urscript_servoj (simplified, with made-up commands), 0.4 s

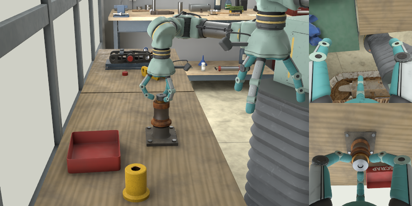R joints 89 71 -84 120 -127 116 156, 396 -361 999, 0 0 -100, 82 57 0, 46, tips 0 -31 133, 27 16 133, -27 15 133. L joints 115 36 -86 108 -108 125 -59, 421 152 1173, 0 0 -100, 0 -100 0, 142, tips 0 82 147, 71 -41 147, -71 -41 147. Torso joints 387. Base. Camera 1002 746 1448, -44 -83 -34, -89 46 0
right: servoj([1.5556, 1.2359, -1.4585, 2.1012, -2.2094, 2.0301, 2.7213])
right: rq_move(173)
right: set_thumb([0.000, -0.031, 0.133])
right: set_index([0.027, 0.016, 0.133])
right: set_middle([-0.027, 0.015, 0.133])
left: servoj([2.0142, 0.6310, -1.5082, 1.8931, -1.8913, 2.1855, -1.0225])
left: rq_move(0)
left: set_thumb([0.000, 0.082, 0.147])
left: set_index([0.071, -0.041, 0.147])
left: set_middle([-0.071, -0.041, 0.147])
set_torso([0.387])
set_base([0.000, 0.000, 0.0000])

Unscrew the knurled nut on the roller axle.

right: servoj([1.5569, 1.2383, -1.4583, 2.1063, -2.2071, 2.0312, 2.7151])
right: rq_move(224)
right: set_thumb([0.000, -0.023, 0.133])
right: set_index([0.019, 0.011, 0.133])
right: set_middle([-0.019, 0.011, 0.133])
set_base([0.000, 0.000, -0.0001])
